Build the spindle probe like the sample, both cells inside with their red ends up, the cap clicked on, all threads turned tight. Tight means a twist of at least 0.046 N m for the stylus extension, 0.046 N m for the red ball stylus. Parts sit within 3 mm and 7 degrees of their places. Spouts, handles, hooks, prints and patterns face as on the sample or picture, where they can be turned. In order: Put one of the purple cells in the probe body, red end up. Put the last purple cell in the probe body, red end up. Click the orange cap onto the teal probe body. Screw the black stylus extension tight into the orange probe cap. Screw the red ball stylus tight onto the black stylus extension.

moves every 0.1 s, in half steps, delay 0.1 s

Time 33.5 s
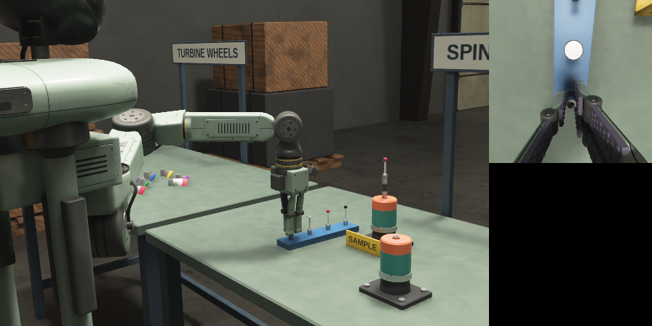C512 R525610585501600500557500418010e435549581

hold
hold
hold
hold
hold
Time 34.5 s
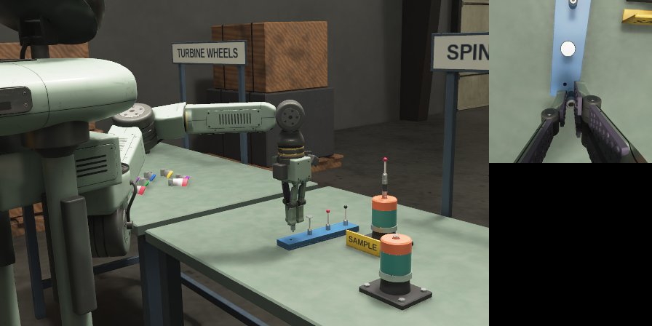C512 R529599579501600501567500426009e438545580

R552444412498450501500e560472480
R557444402500448500500e569480479
R559452401500446500500e572482475
R560458403499446498500e575488473
R559460401499446498500e579490468
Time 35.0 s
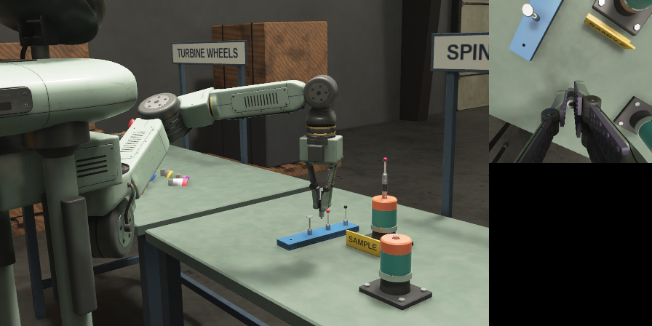C512 R544585554500600501594500467009e457539573

R560464398500446500500e577482458
R562466397500446500500e584490454
R562472397499446498500e584494449
R563478396499446498500
R562486397499448498500
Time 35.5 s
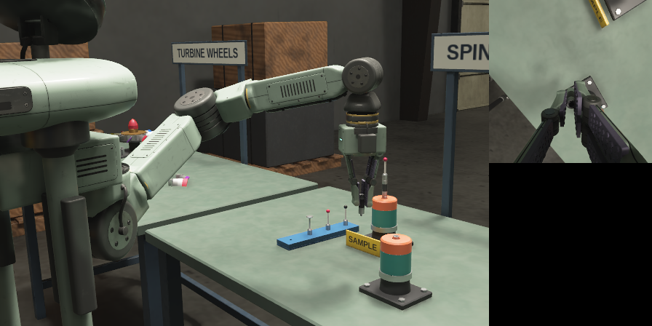C512 R561577526500600500599500516009e479536559

R557498405499452498500
R538518435499464498500
R521532469500478500500
R506524491
R500508500499498498500
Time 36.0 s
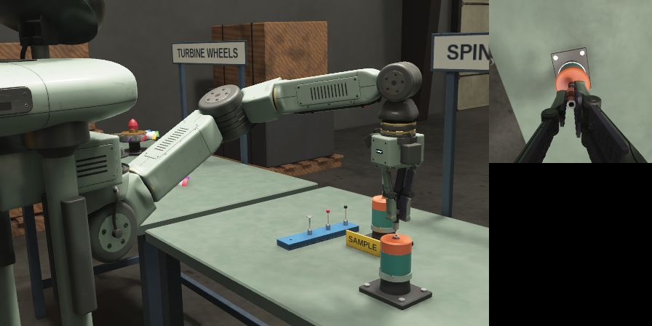C512 R569581511499600500590500543009e490535550

hold
hold
hold
R501502502501500502500
R502506503
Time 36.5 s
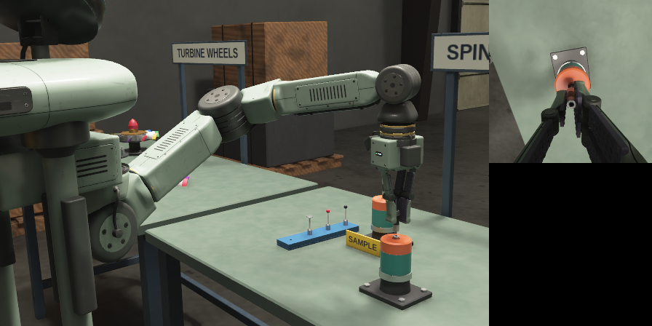C512 R569581511500600500590500543009e489535550

R502508503
R501508502
R500508500
R500508500
hold
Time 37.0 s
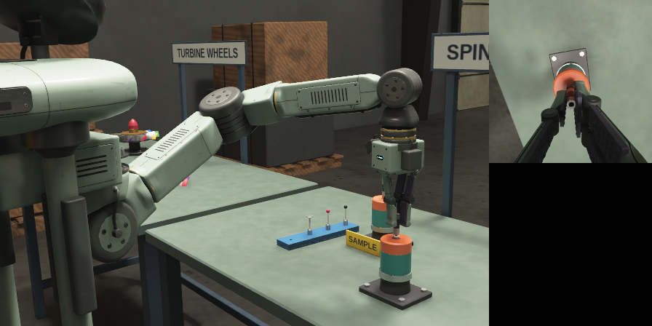C512 R570583512500600500590500543009e489536550

hold
R500502500500546500500
R500502500500592500500
R500502500498608501500
R501502502498610501500
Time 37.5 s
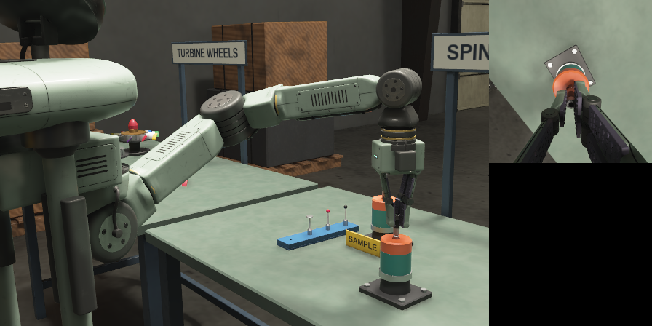C512 R570583512500600500600500491009e491539551

R501502502500610500500
R501502502500612500500
R500502500500608500500
R500502500500610500500
R500502500501612502500e513526502
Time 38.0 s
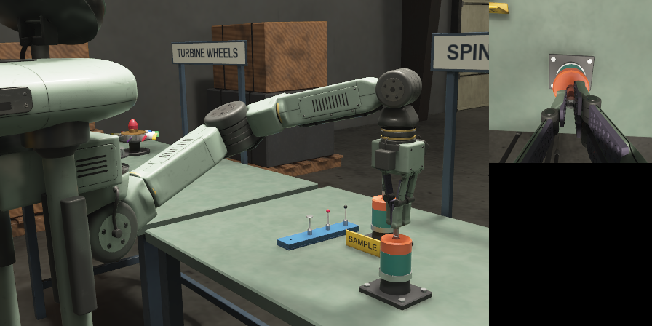C512 R570583512500600500544500410009e492545553

R500502500501612502500
R500502500498608501500
R500502500498610501500
R500502500501610502500e501496497
R500502500501608502500
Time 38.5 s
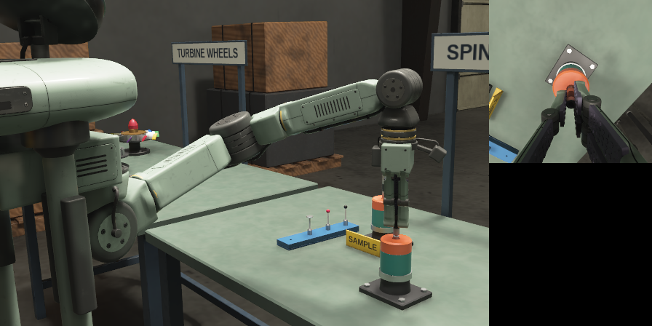C512 R570583512500600500446500416009e494548553

R500502500500610500500
R500502500500610500500
R500502500501610502500e498490497
R500502500501612502500
R500502500500608500500
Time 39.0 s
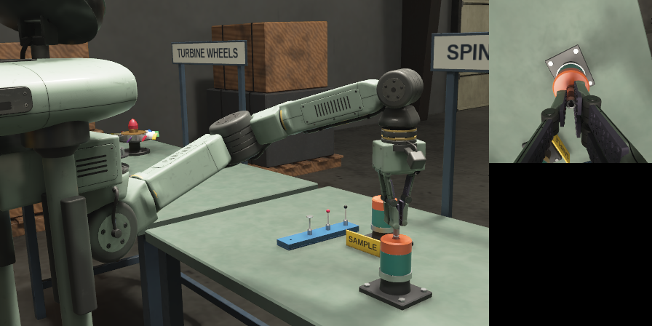C512 R570583512500600500400500504009e494548553

R500502500501610502500e502504499
R500502500501608502500e496486498
R500502500500610500500
R500502500500612500500
R500502500501610502500
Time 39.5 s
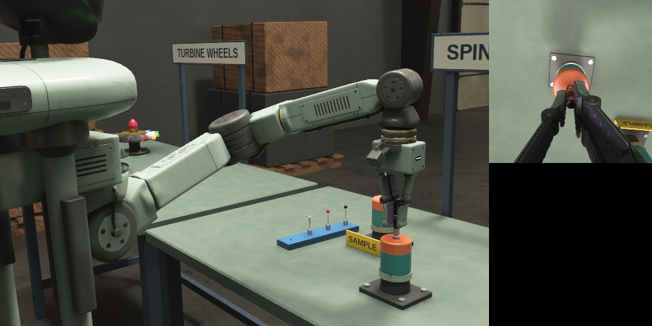C512 R570583511500600500452500588009e494549553

R500502500500610500500e500500500
R500502500500602500500e495486499
R500502500500562500500
R500502500500522500500
hold
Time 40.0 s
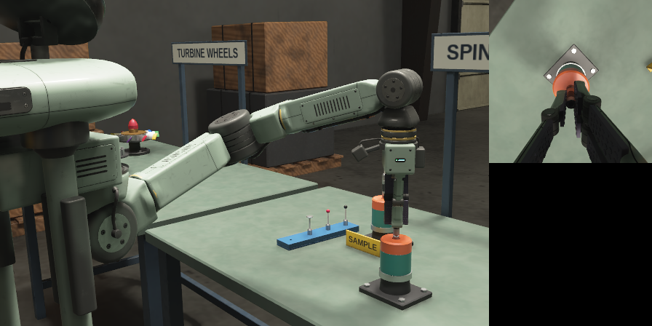C512 R570583511500600500519500598009e494548553

hold
R500500500500494500510
R501500502500482500508
R501500502500446500500
R500500500500412500500
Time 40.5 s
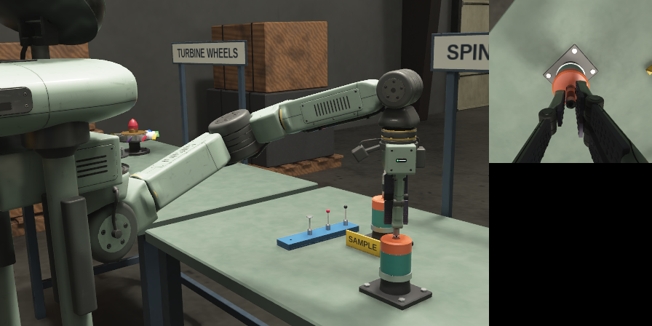C512 R570583512500600500501500600017e494547553

R500500500500396500500
R500498500500392500500
R500498500500394500500
R502500499500394500500
R500500500500392500500
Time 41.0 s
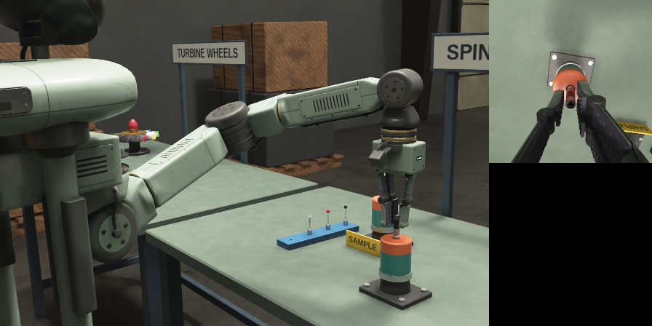C512 R570583512500600500417500556017e492543552

R500500500500394500500
R500500500500394500500
R500500500500392500500
R500500500502392499500e496490498
R500500500500394500500
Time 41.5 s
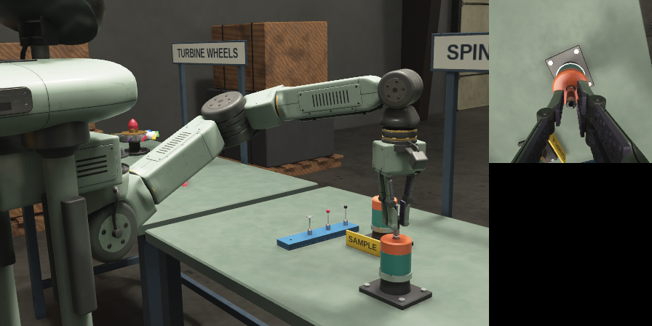C512 R570583512500600500408500461017e490538551

R500500500500394500500e498500501
R499500503500394500500e502508503
R500500500500394500500
R500500500500394500500e500500500
R499498498502392499500e501504502
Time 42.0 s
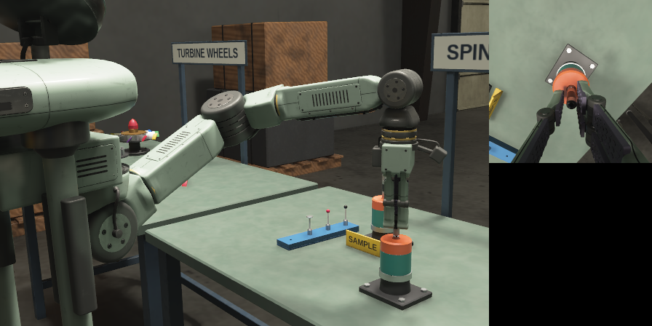C512 R570583512500600500482500402017e490538551

R498502501500392500500
R500500500500394500500e500500500
R500498500500394500500e501504502
R500500500500394500500
R500502500500396500500e501504502
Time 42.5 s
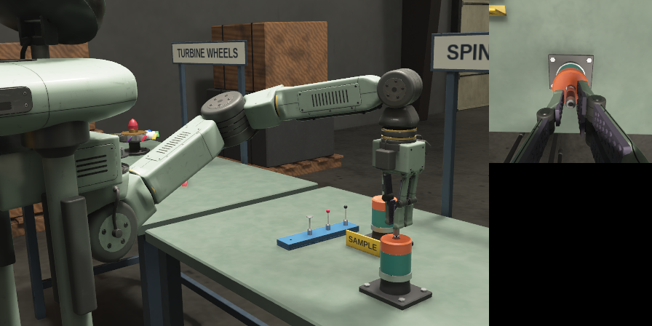C512 R570583512500600500574500433017e490538551

R499500498500396500500
R500500500500394500500e500502500
R500498500502394499500e503504501
R500500500500398500483
R499502498500432500500
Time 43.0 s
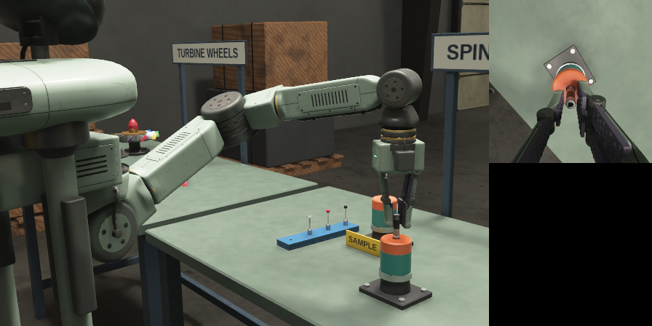C512 R570583512500600500597500523016e490538551

R500500500500470500500
R500500500500500500500
R500500500500524500500
R500500500500560500500
R501502502500590500500
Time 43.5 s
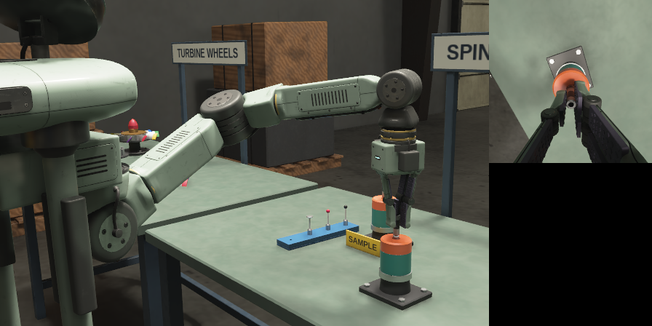C512 R570583512500600500599500514009e490538551

R501502502500604500500
R501502502500604500500
R501502502500604500500
R501502502500608500500
R500502500500606500500
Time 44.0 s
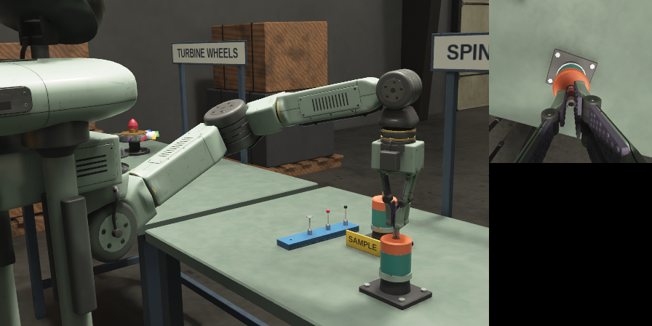C512 R570583512500600500567500425009e492544553

R502502499500606500500
R502502499501606502500
R502502499500606500500e510524501
R500502500500608500500
R502502499498606501500e503502498
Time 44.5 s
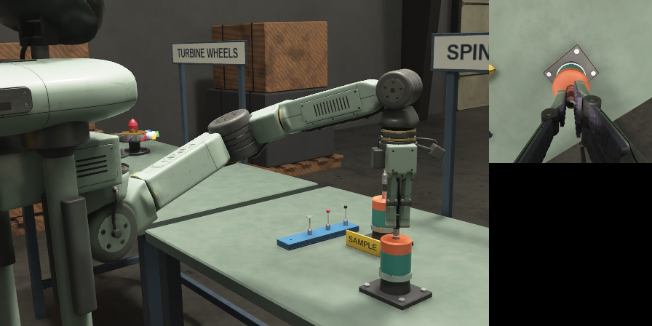C512 R570583512500600500474500404009e494549553

R502502499499606503500
R500502500500608500500e502498499
R500502500500608500500
R500502500500608500500e500498500
R500502500500606500500e497492499
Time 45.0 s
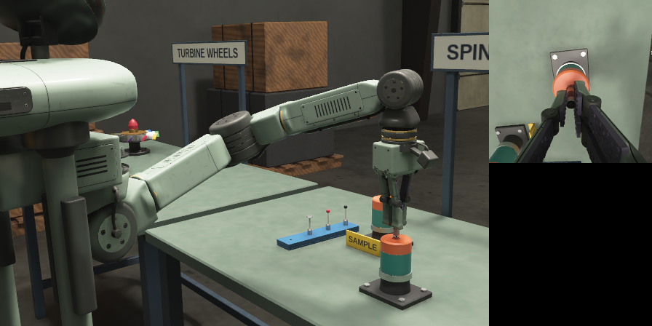C512 R570583512500600500404500471009e494548553

R500502500500604500500
R500502500500608500500
R499502498500606500500e502498499
R499502498501608502500e497492499
R500502500501606502500
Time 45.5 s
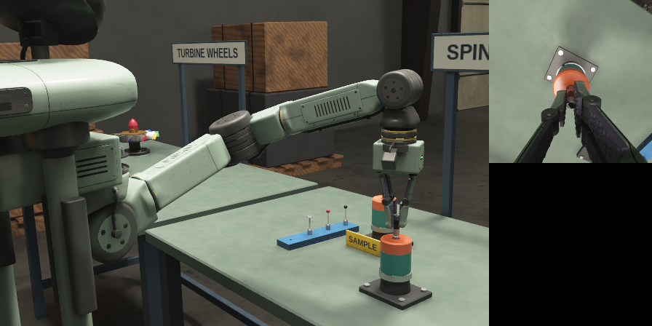C512 R570583511500600500423500564009e494548553

R500502500498606501500
R500502500500604500500e503506501
R500502500501606502500e496488498
R500502500500600500500
R500502500500562500500
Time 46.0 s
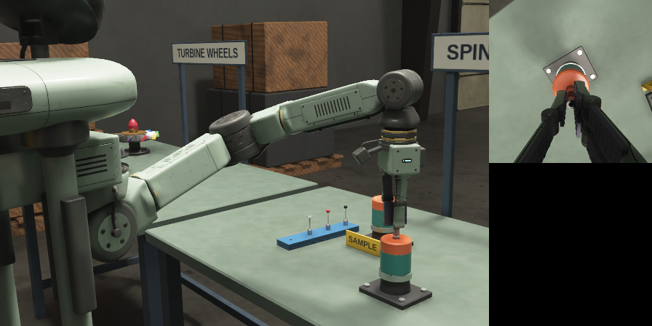C512 R570583511500600500510500600009e494548553

R500502500501522502500
hold
hold
R500500500500494500510
R500500500500480500508
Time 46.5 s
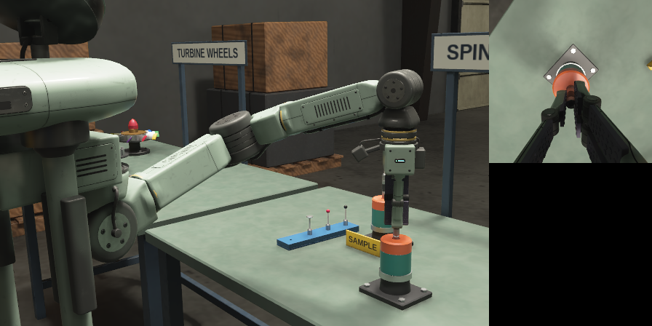C512 R570583511500600500518500598010e494549553

R501498502500446500500
R501498502500412500500
R500498500500396500500
R500500500500394500500
R500500500500394500500
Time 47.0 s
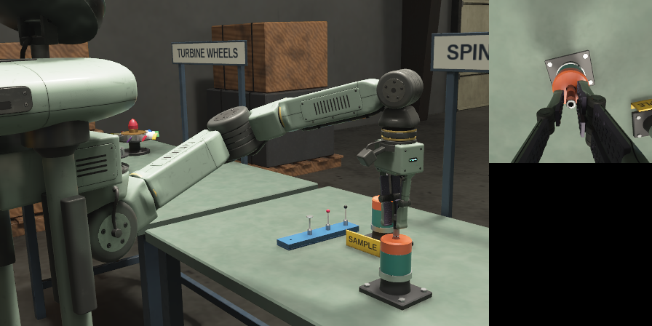C512 R570583512500600500446500584017e493545553

R500500500500392500500
R500500500500394500500
R500500500500396500500e491474494
R501500502500394500500
R501500502500392500500
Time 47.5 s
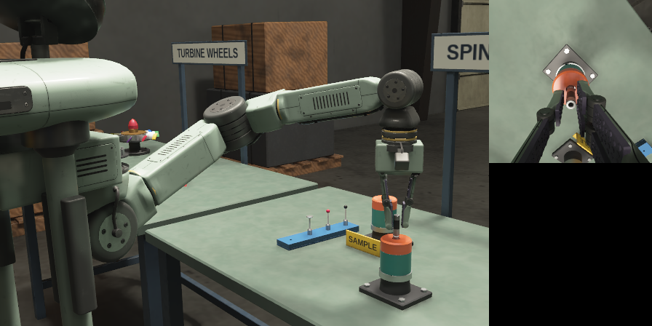C512 R570583512500600500400500500017e491539551

R500500500500392500500e497498499
R500500500500394500500
R500500500500392500500
R498498501502394499500e501502502
R498500501502394499500
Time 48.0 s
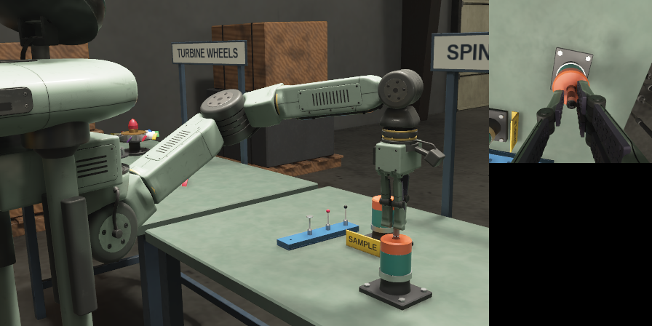C512 R570583512500600500446500416017e490538551

R500502500500392500500e498500501
R499500498500392500500e501506502
R499500498500396500500
R500500500500396500500e501502502
R500498500500394500500e501504502
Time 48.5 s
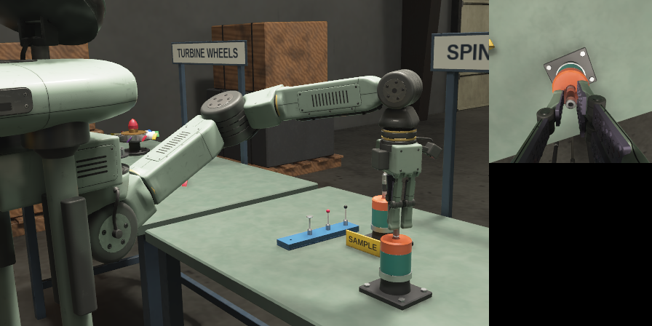C512 R570583512500600500540500409017e490538551

R500500500500392500500
R500502500502392499500e501504502
R500500500502392499500
R500502500500392500500e500498500
R500498500500396500500e501506502
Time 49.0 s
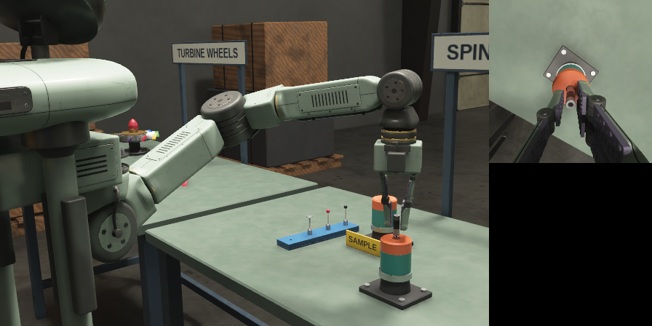C512 R570583512500600501599500486017e490538551

R499500498500402500483
R500500500500432500500
R500498500500470500500
R500500500500500500500
R500500500500524500500
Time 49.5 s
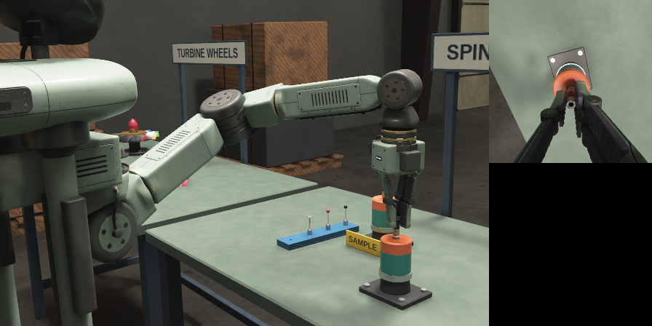C512 R570583512500600500594500534010e490537551

R500502500500560500500
R500502500500590500500
R500502500498602501500
R500502500498608501500
R500502500500606500500
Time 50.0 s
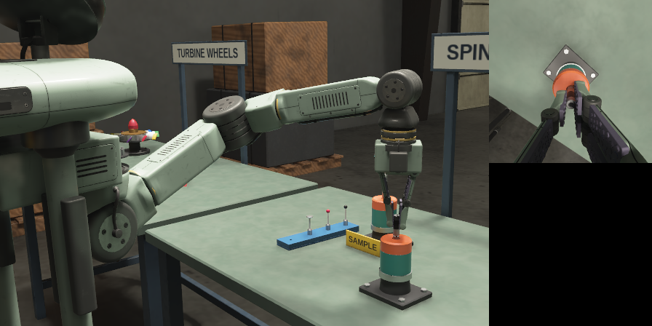C512 R570583512500600500591500457009e491542552

R500502500500608500500
R500502500500608500500
R500502500500604500500e511526503
R500502500498606501500
R500502500498608501500
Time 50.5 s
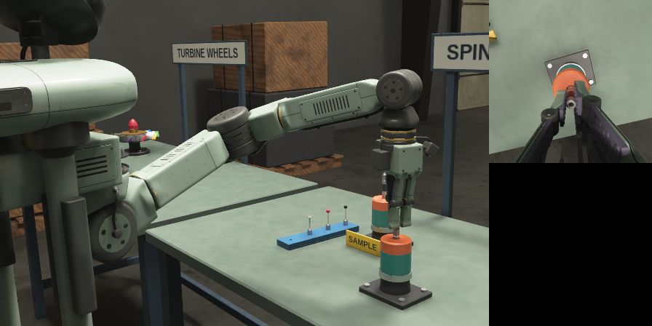C512 R570583512500600500513500401009e494548553

R500502500500606500500
R500502500500606500500e500496500
R500502500501608502500
R500502500501606502500
R500502500500606500500
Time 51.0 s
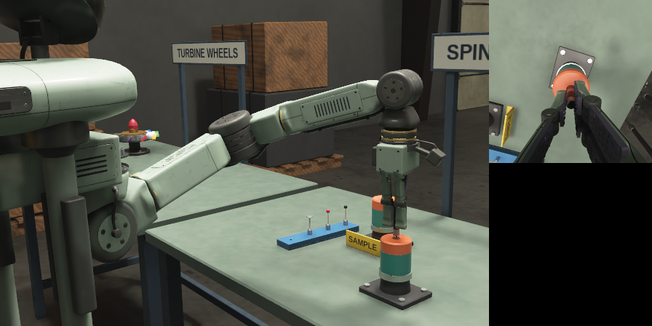C512 R570583512500600500424500435009e494549553

R500502500500606500500e497490499
R500502500501608502500
R500502500501606502500
R500502500499604503500
R500502500500604500500e497492499
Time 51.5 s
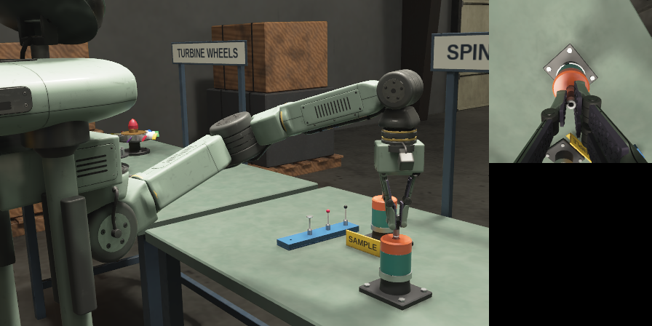C512 R570583512500600500404500529009e495550553

R500502500500606500500e495484499
R500502500501606502500
R500502500500608500500
R500502500500606500500e500500500
R500502500501608502500e496488498
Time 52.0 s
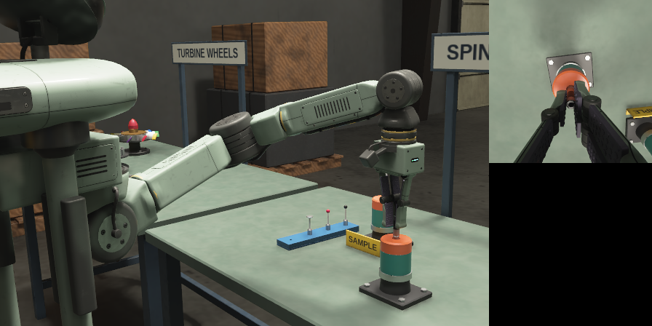C512 R570583511500600500472500596009e494549553

R500502500500600500500
R500502500500562500500
R500502500501522502500
hold
hold
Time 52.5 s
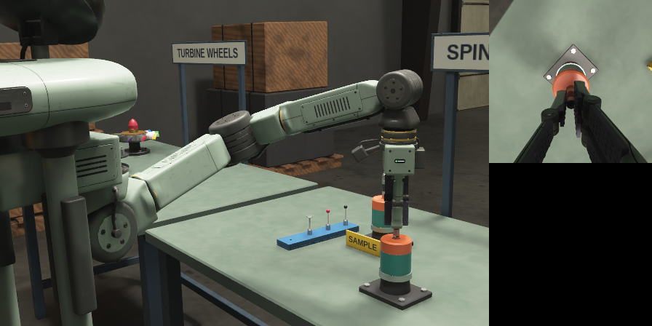C512 R570583511500600500520500598009e494549553

R501500502500494500510
R501500502500480500508
R500500500500446500500
R501500502500412500500
R501498502500396500500
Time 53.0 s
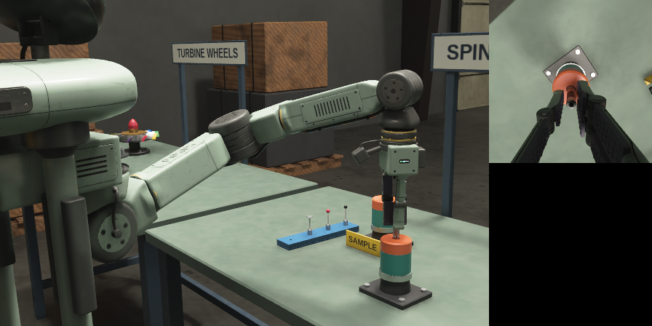C512 R570583511500600500482500598017e494547553

R501500502500394500500
R500500500500396500500
R500500500500394500500
R500498500500396500500
R500500500500392500500
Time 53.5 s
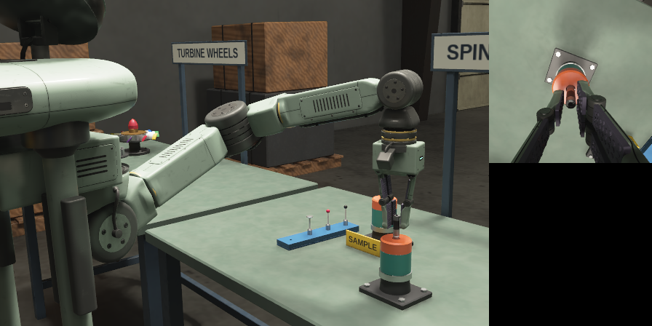C512 R570583512500600500408500539017e492542552

R500500500500392500500
R500500500500394500500
R500500500500394500500e496490498
R500500500500394500500e500498500
R500500500500394500500
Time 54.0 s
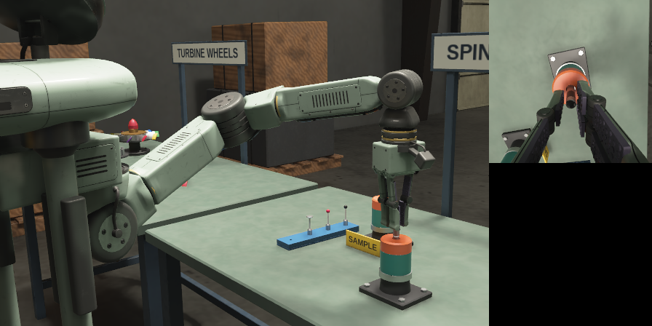C512 R570583512500600500418500443017e491539551

R500500500502396499500e500502500
R500500500502396499500
R500500500500394500500e497496499
R498498501500394500500e501504502
R498500501500394500500
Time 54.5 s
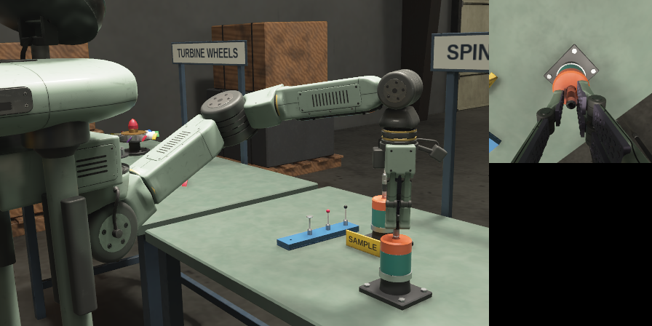C512 R570583512500600500502500400017e490538551

R500502500500392500500e497496499
R499500498500394500500e502506503
R499500498500392500500
R500500500500392500500e500502500
R500498500502392499500e501506502
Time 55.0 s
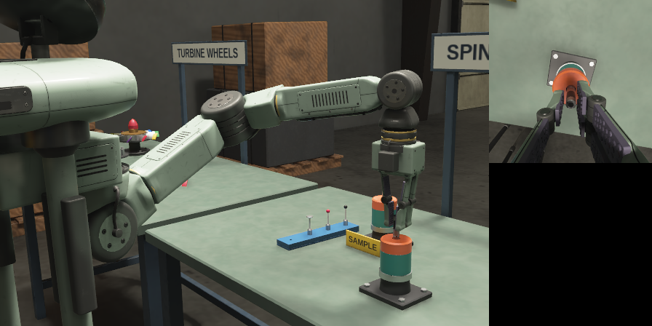C512 R570583512500600500585500448017e490538551

R500500500500392500500
R500500500500396500500e501504502
R500500500500402500483
R500502500500432500500
R500500500500468500500
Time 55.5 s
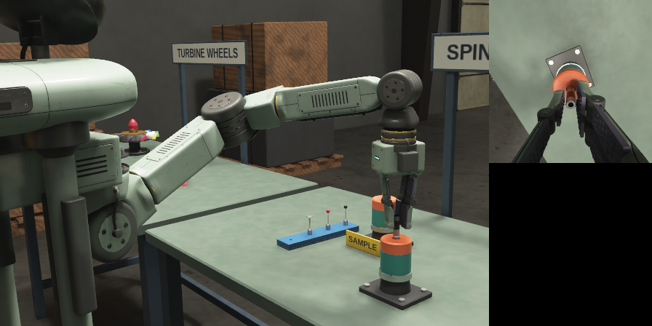C512 R570583512500600500595500533011e490538551

R500500500500502500500
R500500500500526500500
R500500500500560500500
R500502500500590500500
R500502500500604500500
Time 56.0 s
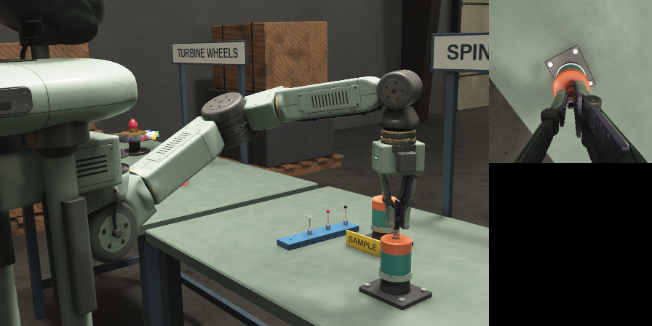C512 R570583512500600500600500495009e491540552

R500502500500606500500
R500502500500608500500e510528505
R501502502498608501500
R500502500498608501500
R500502500500606500500
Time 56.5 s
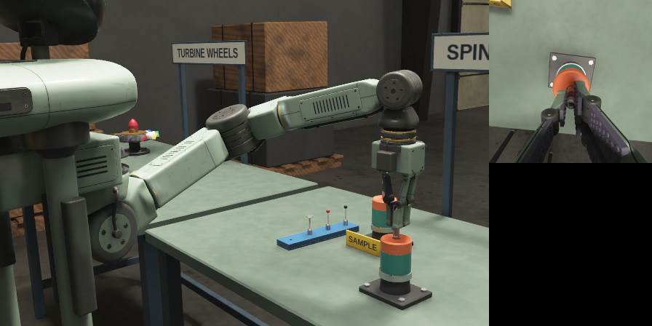C512 R570583512500600500551500414009e493546553

R502502499500606500500
R502502499500608500500
R500502500500608500500
R500502500500608500500e500496500
R500502500501608502500
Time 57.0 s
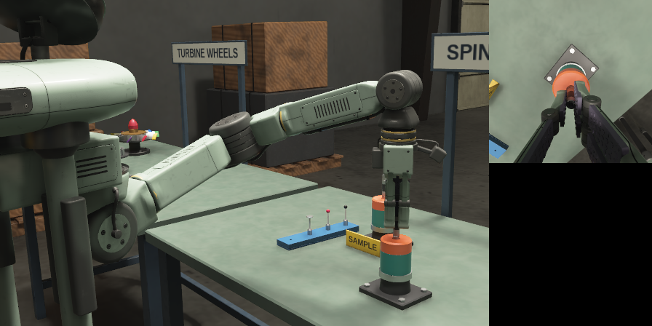C512 R570583512500600500455500410009e494549553

R500502500501608502500
R500502500498606501500e503506501
R500502500498606501500e496486498
R500502500501606502500
R500502500500604500500
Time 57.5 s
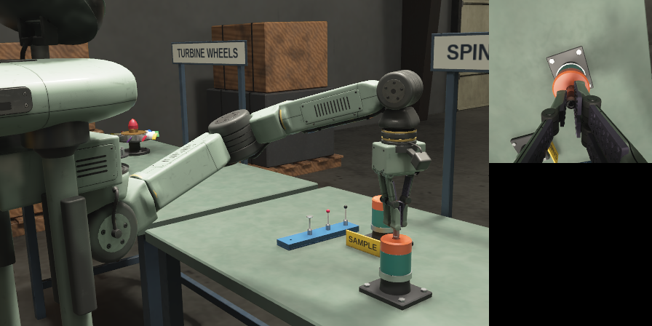C512 R570583512500600500401500490009e494548553

R500502500500606500500
R500500500501608502500e499494498
R500502500501604502500
R500502500500608500500
R500502500500606500500
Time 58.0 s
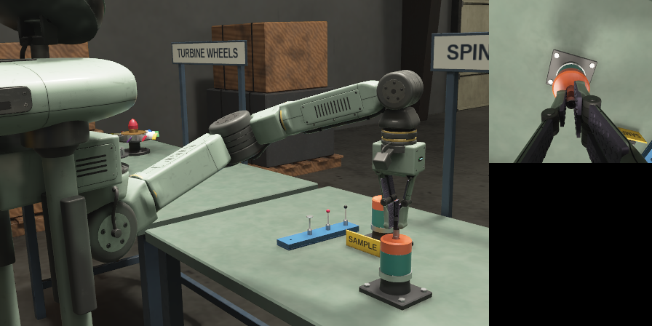C512 R570583511500600500437500578009e494549553

R500500500500606500500e497492499
R500502500500606500500e495486499
R500502500500598500500
R500502500500564500500
hold
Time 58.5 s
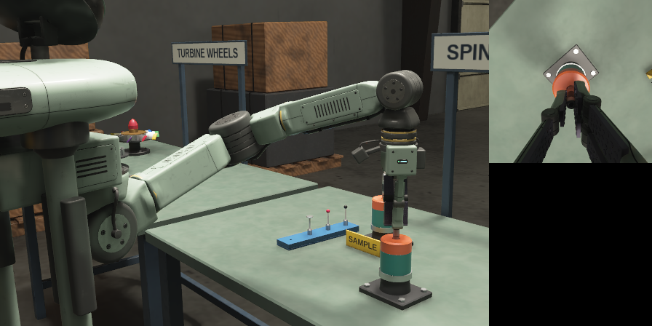C512 R570583511500600500518500598009e494549553

R501500502500504500500
hold
hold
R500500500500492500510
R500500500500480500508
